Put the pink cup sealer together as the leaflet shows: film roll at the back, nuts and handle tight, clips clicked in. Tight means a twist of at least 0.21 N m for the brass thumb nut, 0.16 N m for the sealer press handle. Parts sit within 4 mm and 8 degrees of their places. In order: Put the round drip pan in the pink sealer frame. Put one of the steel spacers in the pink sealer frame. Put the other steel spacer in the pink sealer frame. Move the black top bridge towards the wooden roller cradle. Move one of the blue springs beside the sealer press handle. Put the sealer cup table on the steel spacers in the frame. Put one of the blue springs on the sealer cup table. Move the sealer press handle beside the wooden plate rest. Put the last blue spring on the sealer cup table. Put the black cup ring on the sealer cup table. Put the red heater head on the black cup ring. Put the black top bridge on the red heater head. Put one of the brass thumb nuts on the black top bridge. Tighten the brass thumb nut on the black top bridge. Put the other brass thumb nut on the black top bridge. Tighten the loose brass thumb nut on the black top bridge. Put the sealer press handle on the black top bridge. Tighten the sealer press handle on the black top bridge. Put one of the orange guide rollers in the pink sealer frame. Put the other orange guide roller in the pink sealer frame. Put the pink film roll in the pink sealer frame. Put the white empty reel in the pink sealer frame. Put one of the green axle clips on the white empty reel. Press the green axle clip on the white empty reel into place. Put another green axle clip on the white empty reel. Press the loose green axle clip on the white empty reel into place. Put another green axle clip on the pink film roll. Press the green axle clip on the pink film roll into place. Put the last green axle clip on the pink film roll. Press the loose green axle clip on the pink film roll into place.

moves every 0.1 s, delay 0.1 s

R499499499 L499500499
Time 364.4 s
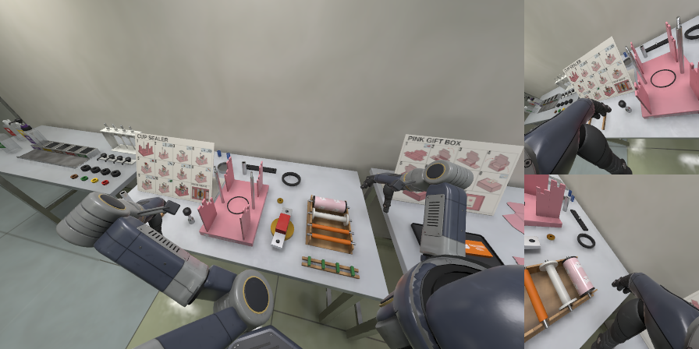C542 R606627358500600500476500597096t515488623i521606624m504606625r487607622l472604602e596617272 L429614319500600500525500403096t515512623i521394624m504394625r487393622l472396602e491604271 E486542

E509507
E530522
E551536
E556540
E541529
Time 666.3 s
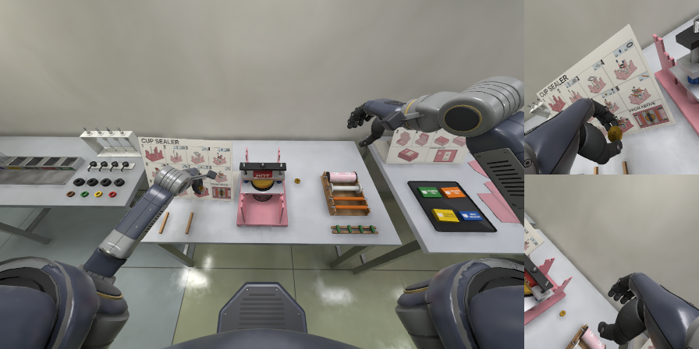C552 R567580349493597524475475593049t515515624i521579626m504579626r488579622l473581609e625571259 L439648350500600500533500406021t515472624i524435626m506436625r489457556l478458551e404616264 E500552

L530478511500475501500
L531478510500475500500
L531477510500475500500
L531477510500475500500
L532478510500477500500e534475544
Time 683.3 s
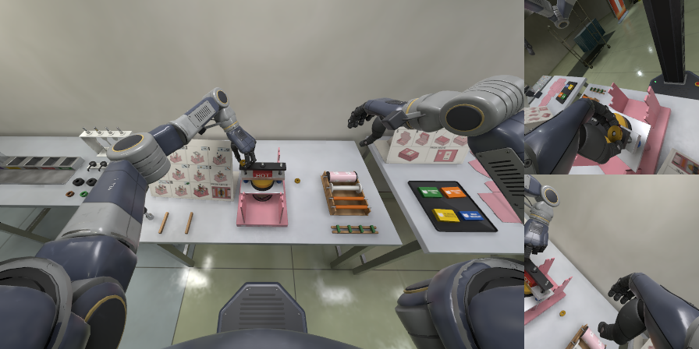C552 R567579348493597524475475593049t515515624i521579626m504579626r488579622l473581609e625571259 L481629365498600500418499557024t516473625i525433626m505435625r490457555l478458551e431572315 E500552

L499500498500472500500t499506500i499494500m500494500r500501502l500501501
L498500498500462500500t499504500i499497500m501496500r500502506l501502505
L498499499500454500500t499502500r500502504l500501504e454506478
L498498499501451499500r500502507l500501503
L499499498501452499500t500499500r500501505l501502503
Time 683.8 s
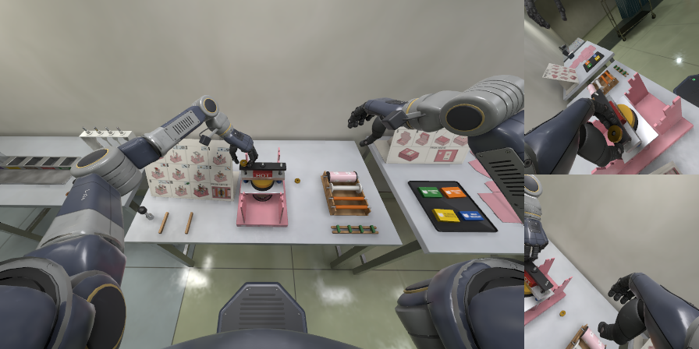C552 R567579348493597524475475593049t515515624i521579626m504579626r488579622l473581609e625571259 L481629366498600499400498495035t515478625i524428626m506429625r490459560l478460555e409575305 E500552

L500500498500457499500e476490486
L500499499500462499500r500500502l501501502
L500499499500464500500l500500501
L500500498500465500500r500500501
L500500498500465500500l500499501e503491504
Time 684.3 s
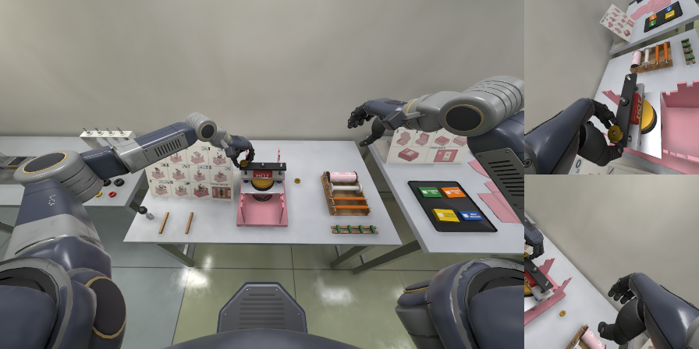C552 R567579348493597524475475593049t515515624i521579626m504579626r488579622l473581609e625571259 L481629365499600498431498428034t515477625i524428626m506429625r490460566l479462558e401567301 E500552

L500499499500464500500
L499499499500460500500l500499501
L499499500500456500500e522501515
L500499500501453500500
L500500499500451500500e540505521
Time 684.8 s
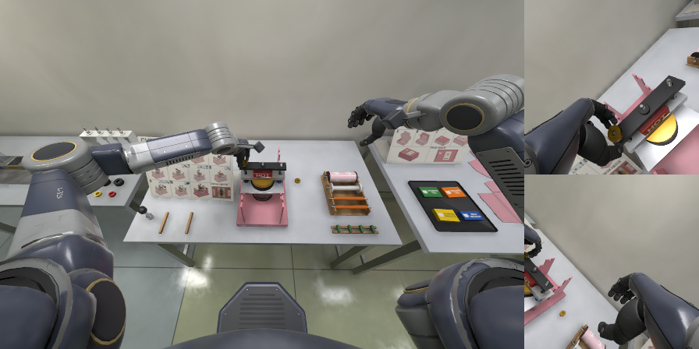C552 R567579348493597524475475593049t515515624i521579626m504579626r488579622l473581609e625571259 L481629365501600499498499400034t515477625i524428626m506429625r490460566l479461559e410567307 E500552

L500500498500450500500
L499500498500451501500e545505517
L499500498499459501500
L499499498499471501500
L499500497499484500500
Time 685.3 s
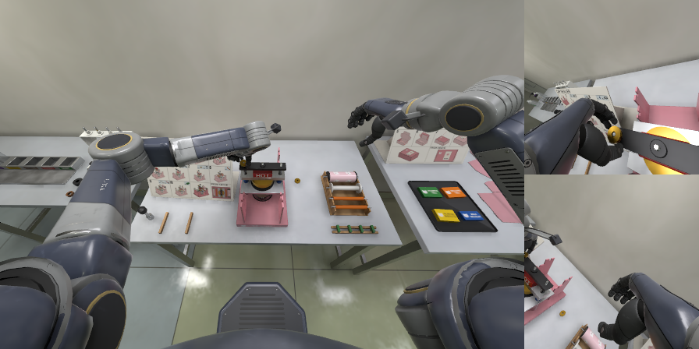C552 R567579348493597524475475593049t515515624i521579626m504579626r488579622l473581609e625571259 L481629365502600500573499432034t515477625i524428626m506429625r490460566l479461559e430571315 E500552

hold
L498500499
hold
hold
hold
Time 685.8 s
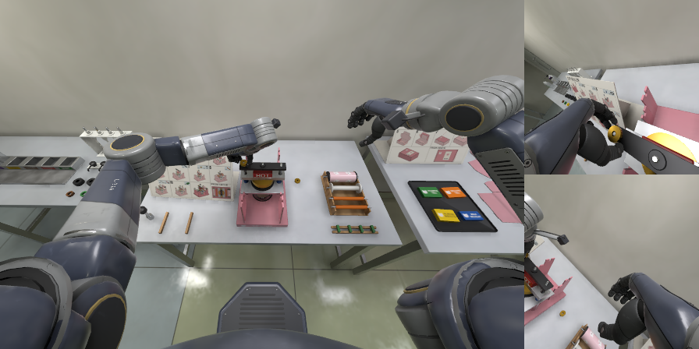C552 R567579348493597524475475593049t515515624i521579626m504579626r488579622l473581609e625571259 L481629365502600500579499438034t515477625i524428626m506429625r490460566l479461559e431571315 E500552

L499499499500501500500t500491500i500507500m500509500
L499499499500502500500t500489500m500511500
L499499499500503500500t500494500i500507500m500506500
L499500499500506500500t500498499i499503499m500502499
L499500499500516500500t501485495i498508497m500507496r500500499l500500499
L499500499500526500500t502473490i498513496m499513494r500500497l501500497e476494494
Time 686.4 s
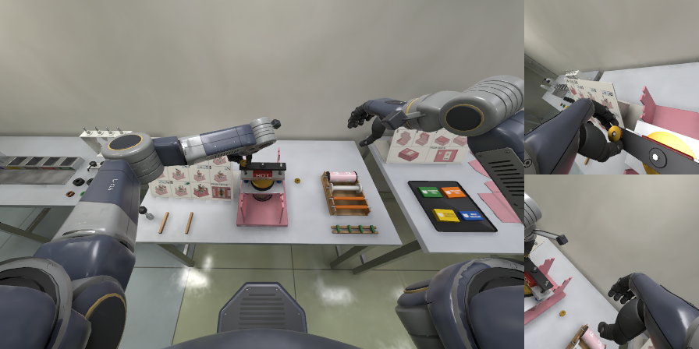C552 R567579348493597524475475593049t515515624i521579626m504579626r488579622l473581609e625571259 L481629365501600499573499432023t516473625i524434626m506434626r490460566l478461559e428571314 E500552

L499499499501537500500t502472490i498513496m499513494
L499499499500546499500t501475491i498512496m500512495r500500497l501499497e459492485
L498499499500550499500t501473490i498513496m500514495r500500497l501499498
L499499499500550499500t502470488i498515495m500515494l500500498e463497480
L499499499500546500500t502467486i498516495m499517493r500500497l500500498e470495482
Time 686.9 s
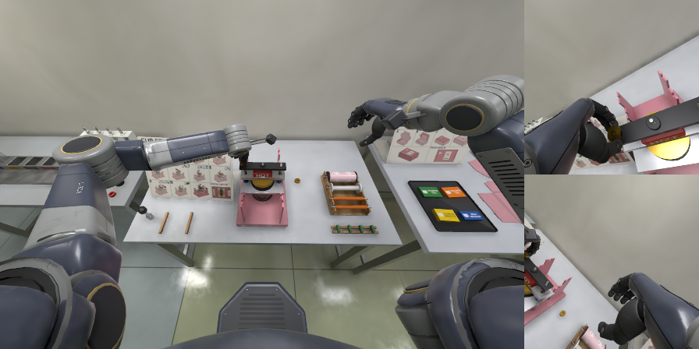C552 R567579348493597524475475593049t515515624i521579626m504579626r488579622l473581609e625571259 L481629365501600498503498400020t516471624i524435625m506435625r490460562l479460555e408567306 E500552

L499499499500542499500l500500498e479490487
L499499499500539499500i497517494r500499497l500499498
L500499500501536499500l500499498
L500499500500535499500
L500499500500535499500t501468486r500499498l500499499
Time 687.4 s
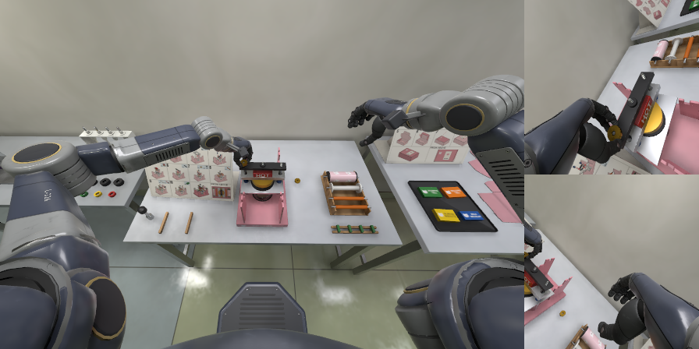C552 R567579348493597524475475593049t515515624i521579626m504579626r488579622l473581609e625571259 L481629365499600499433499425019t516470624i525436625m505436625r490459558l479459552e401567301 E500552

L500499500500536500500
L500499499500538500500
L500499499500543500500m501515493r499499499
L500499499500548500500
L500499499500550500500e547497526
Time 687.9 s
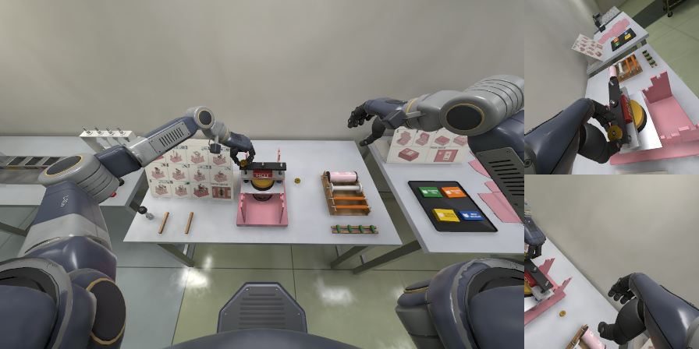C552 R567579348493597524475475593049t515515624i521579626m504579626r488579622l473581609e625571259 L481629366499600499401499490019t516470624i525436625m506436625r490458556l478458551e412576306 E500552

L500499499499549500500
L500499498499541500500
L500499498500531501500
L500499498500517501500
L500499498500506501500
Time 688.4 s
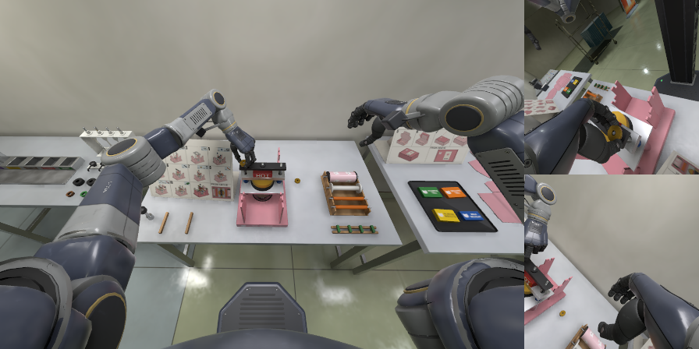C552 R567579348493597524475475593049t515515624i521579626m504579626r488579622l473581609e625571259 L481629366499600500419499559019t516470624i525436625m506436625r490458556l478458551e433572315 E500552

hold
hold
Lt500474490i496514495m500513494r500499500
L500499498500499500500t500490497i498505498m500505498
L499499498500497500500t500501500i500499500m500499500r500501500
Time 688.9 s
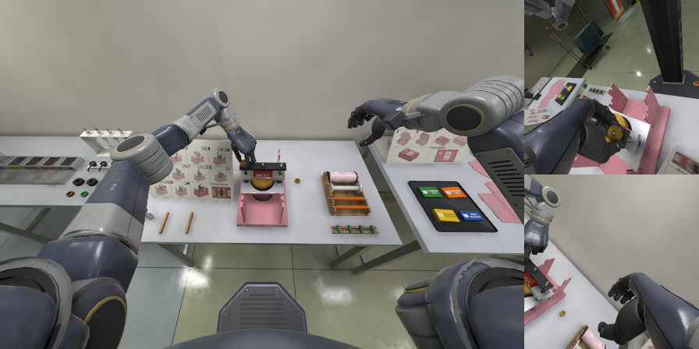C552 R567579348493597524475475593049t515515624i521579626m504579626r488579622l473581609e625571259 L482629366499600500421499561020t516471624i525436625m506436625r490457556l478458551e434572315 E500552

L499499498500493500500t500501500i501498500m500498500r500501500
L499499498500484500500t500502500i501497500m500497500e479501496
L499499498500474500500t500503500i500496500m500496500
L498499498500462500500t500505500i499495500m500495500r500501502l500501503
L498499498500454500500i498497500r500501506e453510477
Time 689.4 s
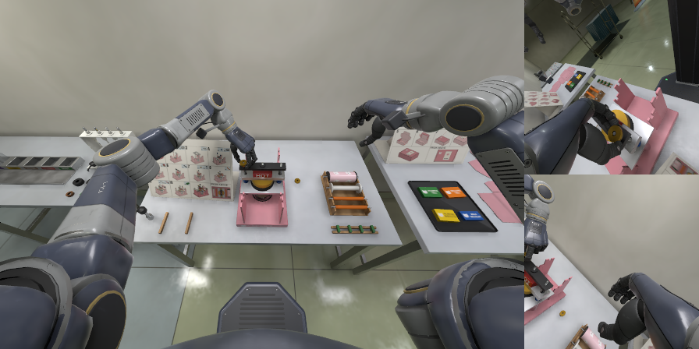C552 R567579348493597524475475593049t515515624i521579626m504579626r488579622l473581609e625571259 L481629365498600500406498533029t515475624i526431625m506431625r490458556l478458551e419575310 E500552

L498499499500451499500t500502500r500500505l501503504
L499500499501452499500r500500503l501501504e465496480
L500499498501457499500r500500502l501501504
L500499498500462499500r500500502
L500499499500464500500r500500502l500500502
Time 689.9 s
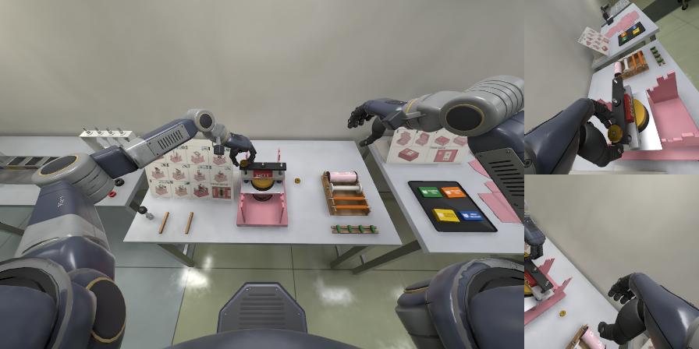C552 R567579348493597524475475593049t515515624i521579626m504579626r488579622l473581609e625571259 L481629365499600499413499450034t515478624i524429625m506429625r490459563l479461558e402572301 E500552

L500500499500464500500r500500502
L500500498500465499500r500500502l500500501
L500499498500464499500
L499499499500460500500r500501501
L499499500500457500500
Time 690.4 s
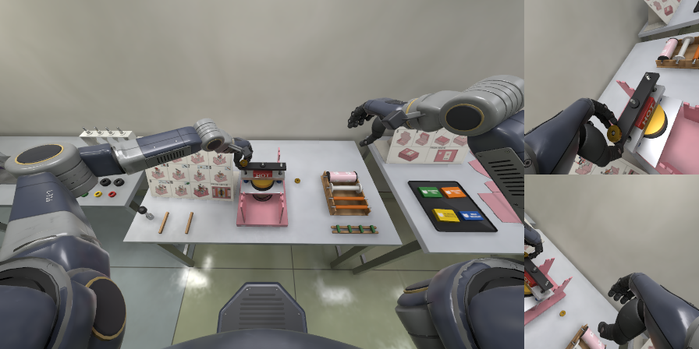C552 R567579348493597524475475593049t515515624i521579626m504579626r488579622l473581609e625571259 L481629365501600498464499407034t515478624i524429625m506429625r490459565l479461559e404566303 E500552

L500499500500454500500e531504519
L500499499500451500500
L500500499500449501500e546507521
L499501498499450501500
L499500498499459501500e541505513
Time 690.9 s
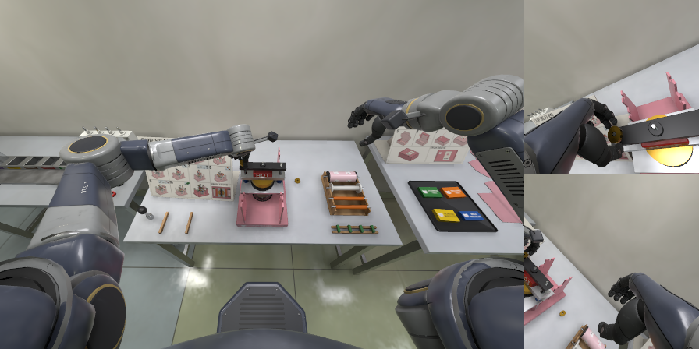C552 R567579348493597524475475593049t515515624i521579626m504579626r488579622l473581609e625571259 L482629365502600500550499413034t515478624i524429625m506429625r490460566l479461559e423570313 E500552

L499500498499469501500
L499499498500483500500
L499500497500494500500
L498500498
hold
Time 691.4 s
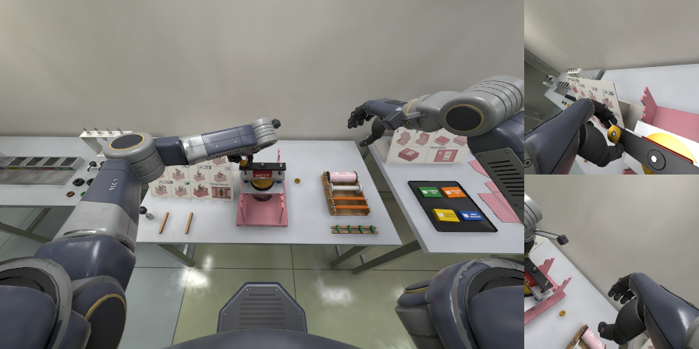C552 R567579348493597524475475593049t515515624i521579626m504579626r488579622l473581609e625571259 L481629365501600501579499438034t515478624i524429625m506429625r490460566l479461559e431571315 E500552

hold
hold
L499499499500501500500t500492500i500508500m500508500
L499499499500502500500t500497500i500502500m500502500
L499499499500503500500t501486497i499507499m500507498r500499498l500500499
L499499499500506500500t500498499i500502499m500502499r500499500l501500500
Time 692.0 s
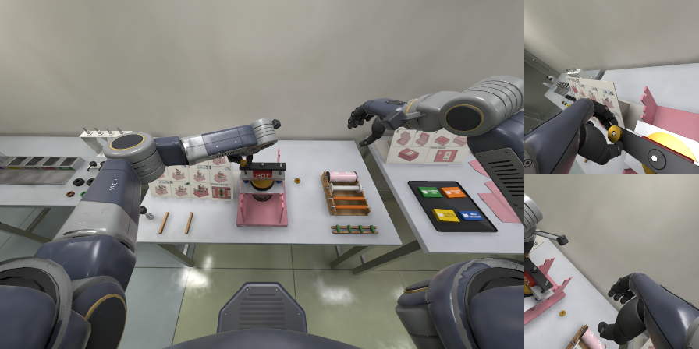C552 R567579348493597524475475593049t515515624i521579626m504579626r488579622l473581609e625571259 L481629365501600500578499437026t515474624i524433626m506432625r490460566l479461559e431571315 E500552

L499499499500516500500t501486496i499509498m500508497r500500499l500500499
L498499500500527500500t502475491i498514496m499513495r500500497l501500497e475493494
L498499500500537499500t502468487i498516495m499516493
L498499499500545499500m499514494r500500497e460494485
L498499499500550500500m500514494r500500497l501499498
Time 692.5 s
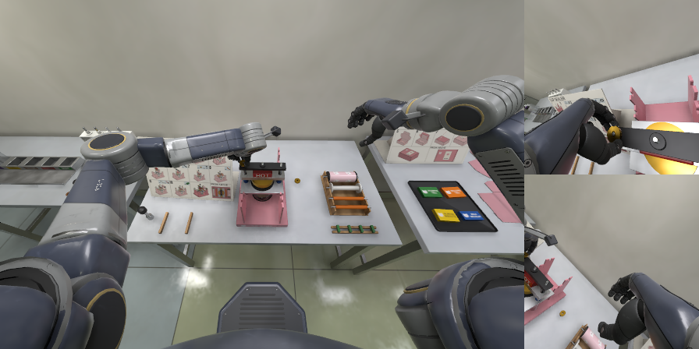C552 R567579348493597524475475593049t515515624i521579626m504579626r488579622l473581609e625571259 L481629365501600499540499408020t517471624i524437625m506436624r490460562l479461556e416568310 E500552

L498499499500550500500l500499498e462494480
L498499500500545499500r500500497l500500498
L499499499500541499500r500499497l500500498e479490487
L499499499500539499500
L499499500501536499500
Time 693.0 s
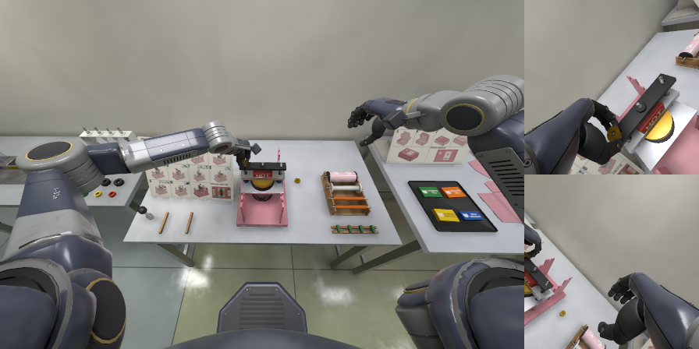C552 R567579348493597524475475593049t515515624i521579626m504579626r488579622l473581609e625571259 L481629365499600498457498410020t517470624i524436625m506435624r490459558l479460553e402564302 E500552

L499499500501535499500r500499498l500499499
L499499500500535499500
L499499500500536500500
L499499500500538500500t500470487r499499499l500499499
L499499500499542500500
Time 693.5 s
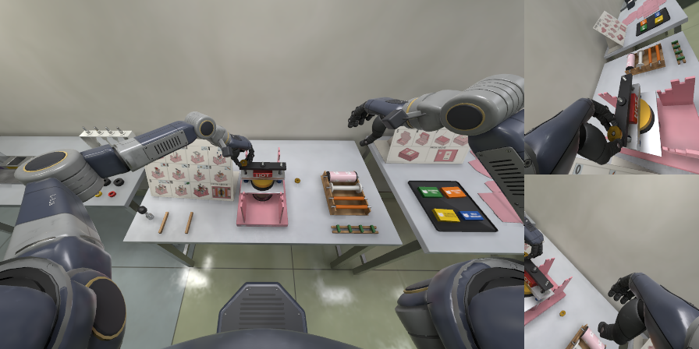C552 R567579348493597524475475593049t515515624i521579626m504579626r488579622l473581609e625571259 L481629365499600499410498457020t517470624i525436625m506435624r490458556l478459552e404573302 E500552

L500499500499547499500
L500499500500550499500e546498525
L500499500500550500500
L500499499500542500500
L500499499499531500500
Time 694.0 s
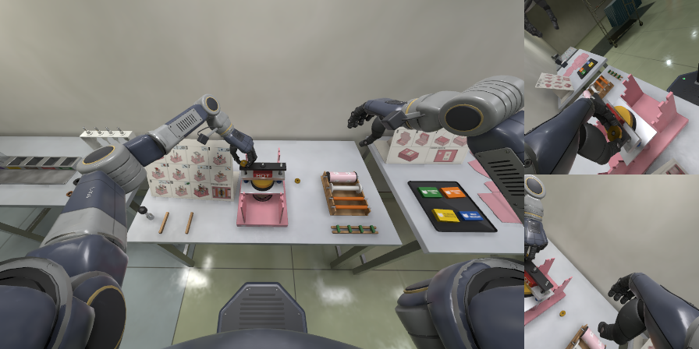C552 R567580348493597524475475593049t515515624i521579626m504579626r488579622l473581609e625571259 L481630366498600500409499541020t517470623i525436625m506435625r490457556l478458551e427574313 E500552

L500499499499518500500
L500499499500507500500
hold
hold
Lt499474490i497513496m499513495
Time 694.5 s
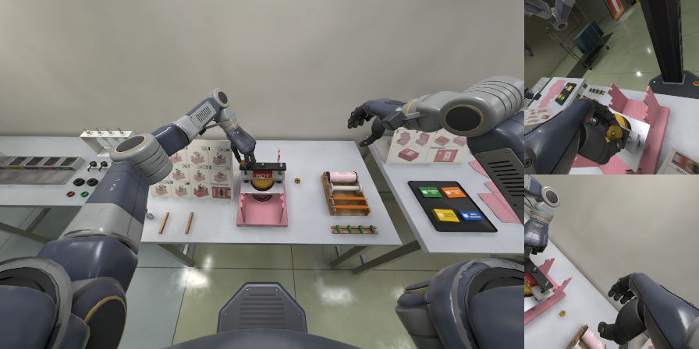C552 R567579348493597524475475593049t515515624i521579626m504579626r488579622l473581609e625571259 L481630366499600500421499561019t517470623i525436625m506435625r490457556l478458551e434572315 E500552

L500499499500499500500t499489497i499505498m500506498
L500499499500497500500t500501500i500499500m500499500
L500499499500493500500t500502500i500498500m500498500
L500499499500483500500t500503500i500497500m500497500e479503496
L500499499500473500500t500503500i500497500m500497500
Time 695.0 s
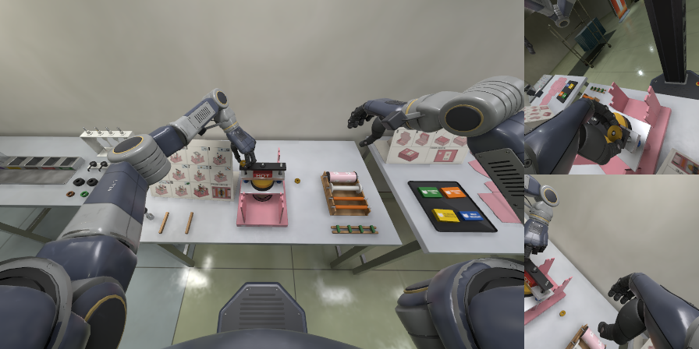C552 R567580348493597524475475593049t515515624i521579626m504579626r488579622l473581609e625571259 L481629366498600500416499554025t517473624i525433625m506433625r490457556l478458551e429573314 E500552

L499500498500462500500t499504500i500496500r500500503l501502502
L498500498500454500500i499497500m500498500r500501504l501503503e453508478
L498499498500452499500t499502500r500502507l500501504
L499498498500453499500l500501503e465495480
L500499498500457499500r500500504
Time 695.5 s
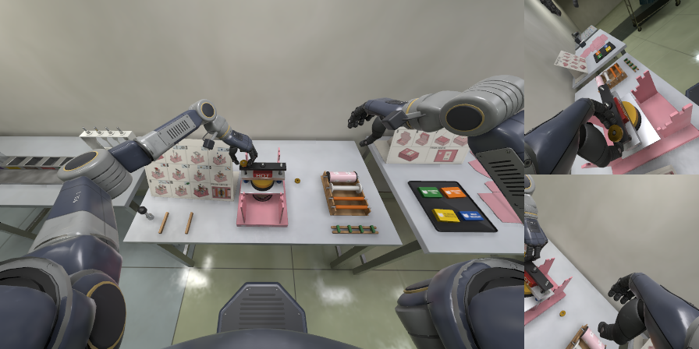C552 R567579348493597524475475593049t515515624i521579626m504579626r488579622l473581609e625571259 L481629366498600499402498479033t516477624i524429625m506429625r490459561l478461555e406575303 E500552

L500499498501461499500t499501500r500500502l501500502
L500499499500463499500r500500502l501500502
L500500499500464500500r500500502
L500500498500465500500r500500502l500500502
L500499498500464500500
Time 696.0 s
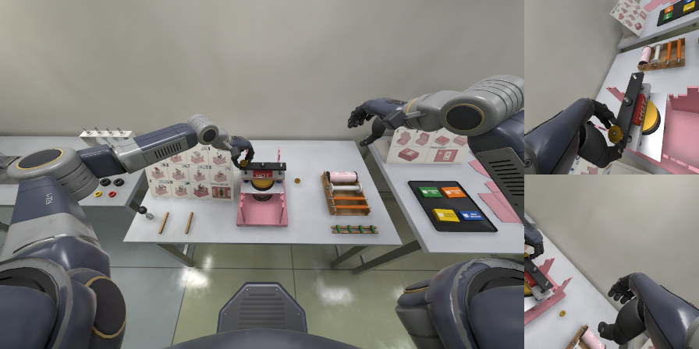C552 R567579348493597524475475593049t515515624i521579626m504579626r488579622l473581609e625571259 L481629365500600499440499420034t515478624i524429625m506429625r490459565l479461558e402566301 E500552

L499499499500461500500l500500502
L499500499500457500500
L500500500500453500500
L500499500500451500500e539504521
L500499499500450500500
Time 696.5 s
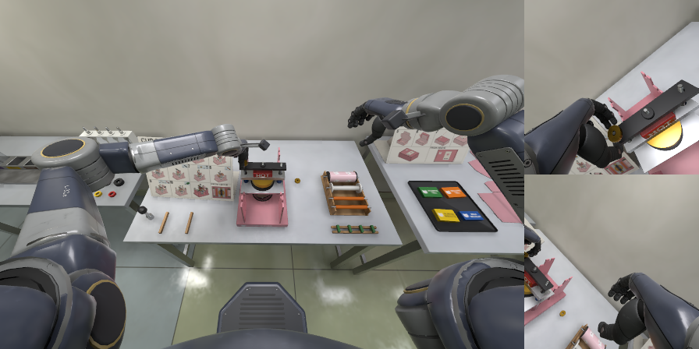C552 R567579348493597524475475593049t515515624i521579626m504579626r488579622l473581609e625571259 L481629365501600499514499401034t515478624i524429625m506429625r490459566l478461560e414567309 E500552

L499500498500450501500e545507517
L499501497499458501500
L499500497499470501500
L499500498499483500500
hold
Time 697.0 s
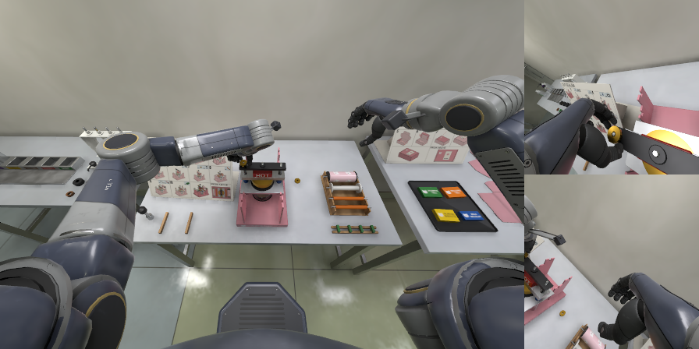C552 R567579348493597524475475593049t515515624i521579626m504579626r488579622l473581609e625571259 L481629365501600500577499436034t515478624i524429625m506429625r490459566l478461560e431571315 E500552

L499500498500499500500
hold
hold
L499499499500501500500t500498500i500502500m500503500
L498499500500502500500t500490500i500511500m500511500
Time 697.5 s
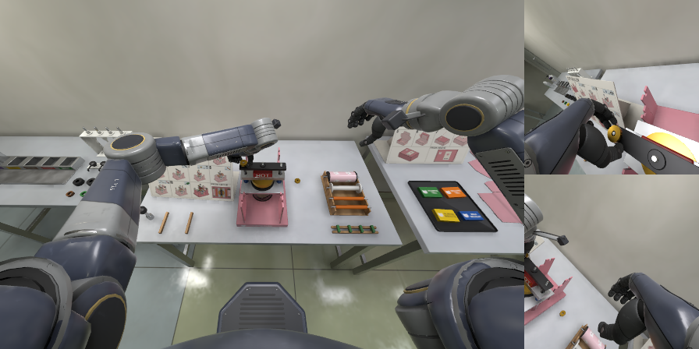C552 R567579348493597524475475593049t515515624i521579626m504579626r488579622l473581609e625571259 L481629365501600500579499438034t515478624i524429625m506429625r490459566l478461560e431571315 E500552

L498499500500503500500t500489500
L499499499500506500500i500505500m500505500e496494500
L499499499500516500500t500495498i499502499m500503498
L499500499500527500500t501482494i498508497m499509495r500500497l501499498
L498500499500537500500t502471489i498515495m499515493
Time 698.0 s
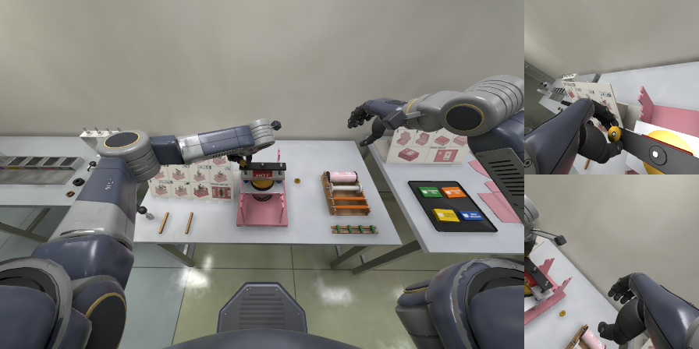C552 R567579348493597524475475593049t515515624i521579626m504579626r488579622l473581609e625571259 L481629365501600500566499425023t516473624i524436625m506435626r490459566l478461560e425569313 E500552

L498499499500546499500t503468487i498516494m499516493r500500497l501500497e460493485
L498499499500550499500t502468487i498516494m500516493r500500497l501500497
L498499499500549500500m500516493e462494480
L498499499501545500500r500500497l500500498
L499499499500541499500r500500497l500500498e478491486
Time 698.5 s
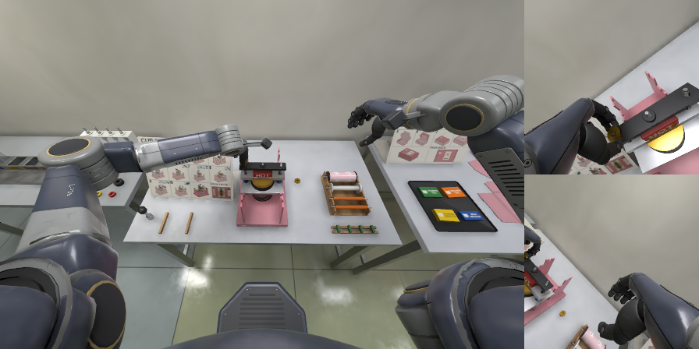C552 R567579348493597524475475593049t515515624i521579626m504579626r488579622l473581609e625571259 L481629365500600498485498401020t517472624i525437625m506436625r490459561l479460555e405566304 E500552

L499499499500538499500
L499499500500535499500r500499497l500499498
L499499500500534499500
L498499500500534499500
L499499500500535499500t501469487r500499498l500499498
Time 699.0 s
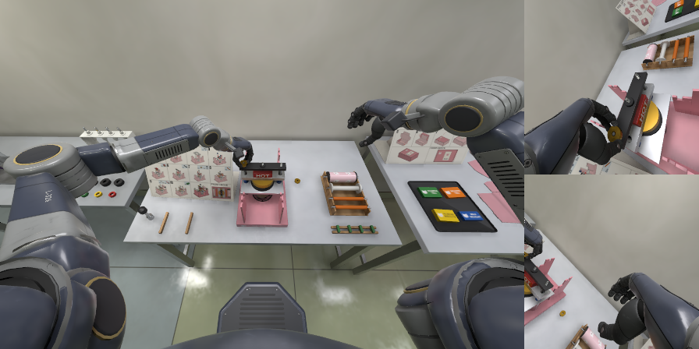C552 R567580348493597524475475593049t515515624i521579626m504579626r488579622l473581609e625571259 L481630365499600499426499433020t517471624i525437625m506436625r490459558l478460553e401569301 E500552

L499499500500537500500
L499499500500541500500
L499499500499547500500
L499499500499550500500
L499499499500550500500
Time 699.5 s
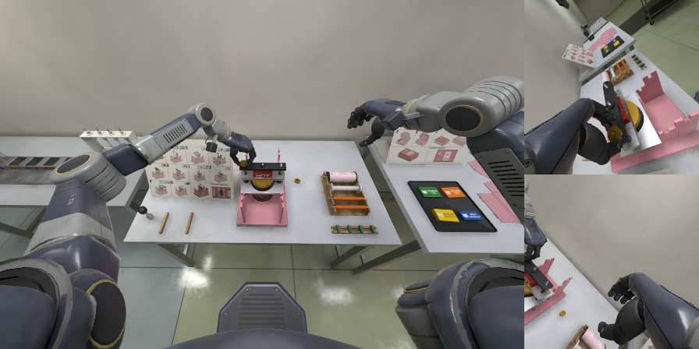C552 R567580348493597525475475593049t515515624i521579626m504579626r488579622l473581609e625571259 L481630366498600499400498505020t517471624i525437625m507436625r490458556l478459551e416576309 E500552

L499499499500543499500e552487523
L499499499499532500500
L499499499499519500500
L499499499500508500500
hold
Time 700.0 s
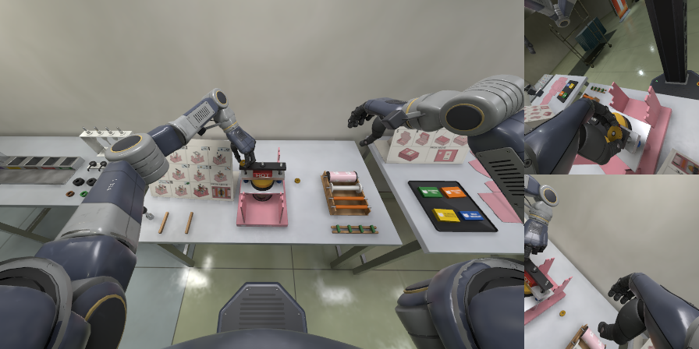C552 R567579348493597524475475593049t515515624i521579626m504579626r488579622l473581609e625571259 L481629366499600500420499561020t517471624i525437625m507436625r490458556l478459551e433571315 E500552

hold
Lt499472489i497515495m499516493r499499500
L499499499499498501500t499487496i498507498m500507497r500499500
L499499499499496501500t500501500i500499500m500499500r500501500
L500499499500493500500t500502500i500498500m500499500r500501500
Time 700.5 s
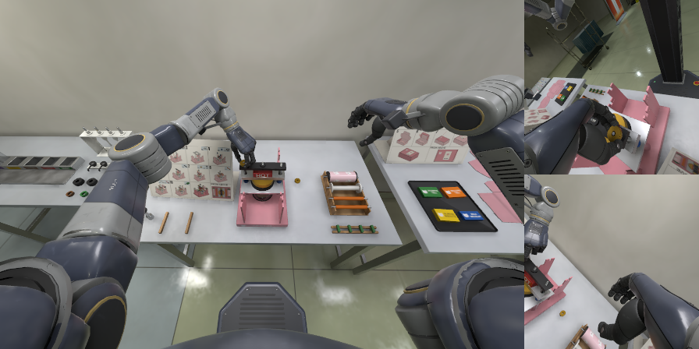C552 R567579348493597524475475593049t515515624i521579626m504579626r488579622l473581609e625571259 L481629366498600500420499560021t516472624i524436625m507435625r490457556l478459551e433571315 E500552

L499499499500484500500t500503500i500498500m500498500
L499499499500473500500t500503500i500497500m500497500
L498499499500462500500t500504500i500495500m500495500r500500502l501501502e455510481
L498500498500454499500t499503501i499495500r500501506l501502505e452506478
L499499498500451499500i499497500r500501505l500501504
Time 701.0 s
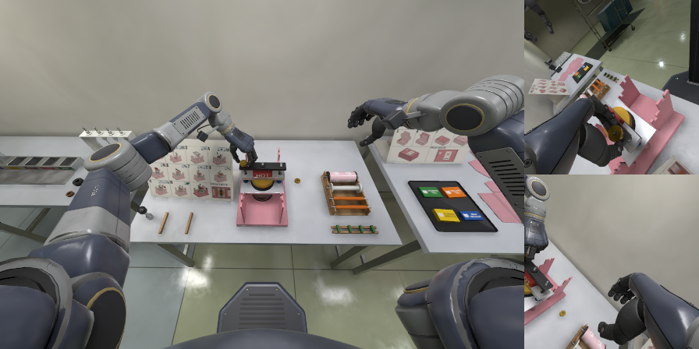C552 R567579348493597524475475593049t515515624i521579626m504579626r488579622l473581609e625571259 L481629366498600499401498516031t516477624i525430625m507430626r490459557l478459552e414575307 E500552

L500499498500452499500t499500500i499500500l500501502
L500499498500457499500r500500502l500500502e475489486
L500499498500462499500r500500502
L500499498500464500500r500500502
L500499499500464500500r500500502l500500502e498485501
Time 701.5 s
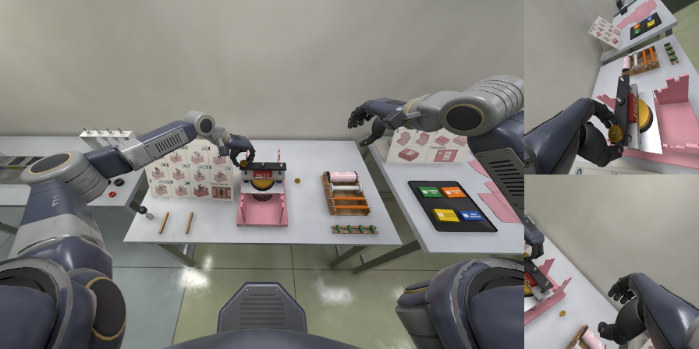C552 R567579348493597524475475593049t515515624i521579626m504579626r488579622l473581609e625571259 L481629366499600499421499439033t515477624i524429625m507428626r490460563l478460557e401568301 E500552

L500500499500465500500r500500502
L500500498500464500500r500500502
L499499499500460500500r500500502l501500501
L499499499500457500500l501500501
L500499499500454500500e529502518
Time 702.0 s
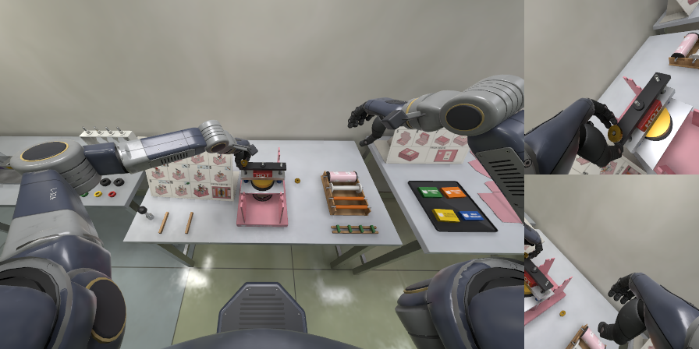C552 R567579348493597524475475593049t515515624i521579626m504579626r488579622l473581609e625571259 L481629365500600498479498402033t515477624i524429625m507428626r490460566l479461559e407566305 E500552

L500499499500451500500
L500500500500449501500e543505520
L500500499500450501500
L500500498500459501500
L499500497499470500500e530504508
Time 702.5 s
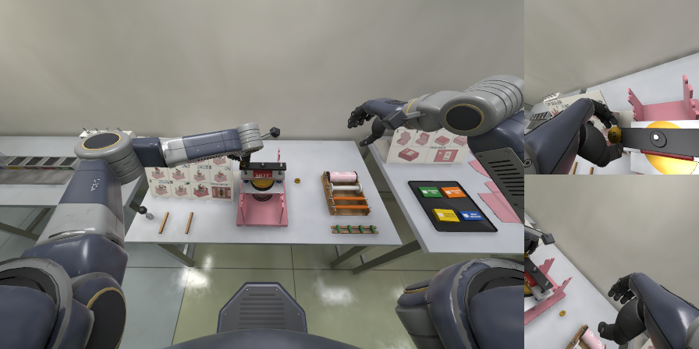C552 R567579348493597524475475593049t515515624i521579626m504579626r488579622l473581609e625571259 L481629366502600500563499423033t515477624i524429625m507428626r490460566l479461559e427570314 E500552

L498500497499483500500
L498500498500494500500
hold
hold
Lt500498500i500504500m500504500
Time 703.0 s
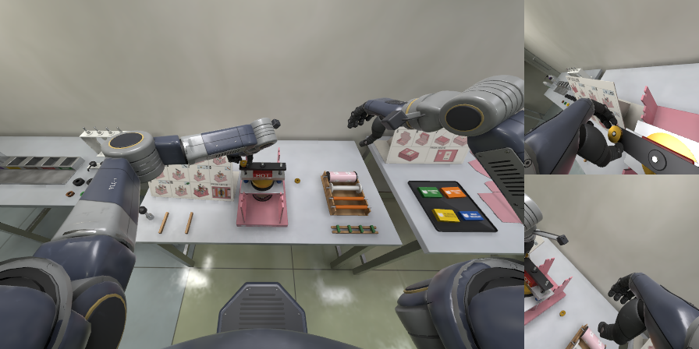C552 R567579348493597524475475593049t515515624i521579626m504579626r488579622l473581609e625571259 L481629365502600500579499438033t515477624i524429625m507428626r490460566l479461559e431570315 E500552

L499500499500502500500t500489500i500511500m500511500
L499499499500504500500t500493499i500504499m499504498r500500499
L499499499500506500500t500501500i500503500m500503499r500501500
L499500499500515500500t500490497i499506498m500506497r500500499
L498499499500526500500t501478493i498513496m500512496r500500497l500500498
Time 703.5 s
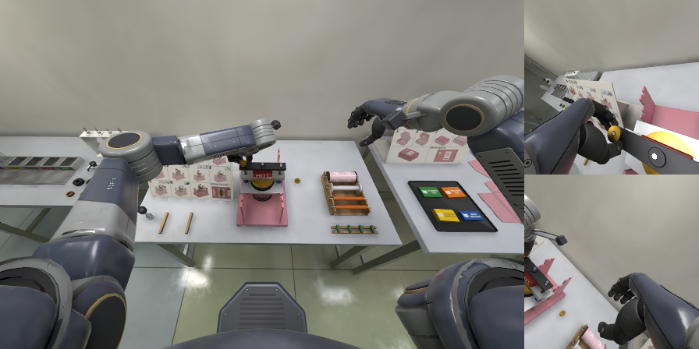C552 R567579348493597524475475593049t515515624i521579626m504579626r488579622l473581609e625571259 L481629365501600500573499432025t516474624i524435626m506434625r490460566l479461559e428570314 E500552

L498499499500538500500t503466487i497517494m499516494e467493490
L498499499500546500500r500500497l501500497
L498499499500549500500r500500497e458494481
L498499499500549499500l501499498e462493480
L498499499500546499500t501468487r500500497l500500498
